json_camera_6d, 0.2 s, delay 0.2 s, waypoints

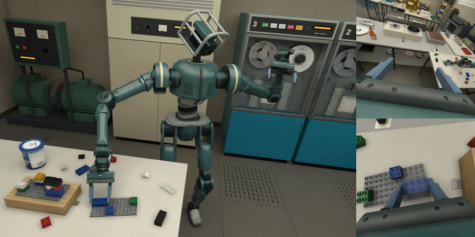R -339 355 1015, 1 98 -18, -99 -1 -14, 62. L 514 -192 1163, -29 75 -59, -96 -21 20, 110. Base. Camera 818, 7 -89 -44
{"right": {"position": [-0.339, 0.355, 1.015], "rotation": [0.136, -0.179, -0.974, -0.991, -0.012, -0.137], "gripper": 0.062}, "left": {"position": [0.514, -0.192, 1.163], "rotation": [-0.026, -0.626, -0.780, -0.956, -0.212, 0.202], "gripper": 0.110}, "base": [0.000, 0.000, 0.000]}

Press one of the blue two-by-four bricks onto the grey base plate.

{"right": {"position": [-0.339, 0.357, 1.015], "rotation": [0.140, -0.179, -0.974, -0.990, -0.013, -0.140], "gripper": 0.071}, "left": {"position": [0.514, -0.191, 1.163], "rotation": [-0.027, -0.625, -0.780, -0.956, -0.212, 0.203], "gripper": 0.110}, "base": [0.000, 0.000, 0.000]}
